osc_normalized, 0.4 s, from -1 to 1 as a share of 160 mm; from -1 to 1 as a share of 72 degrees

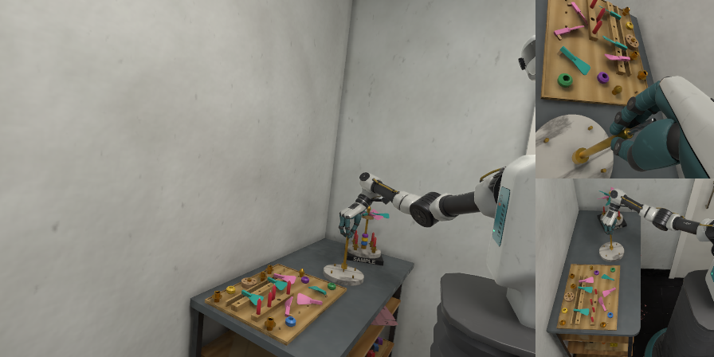R 471 -564 186, 2 4 -100, 61 79 4, 2, tips 15 39 124, 24 53 125, 6 58 125, -10 43 56, -22 42 51. Base. Camera 205 742 545, 46 -88 -12, -88 -47 9

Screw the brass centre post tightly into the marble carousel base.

[-0.004, 0.002, -0.028, 0.000, 0.000, 0.000, 1.00, 0.000, 0.000, 0.000, 0.000, 0.000, 0.000, 0.000, 0.000, 0.000, 0.000, 0.000, 0.000, 0.000, 0.000, 0.000, 0.000, 0.000, 0.000]
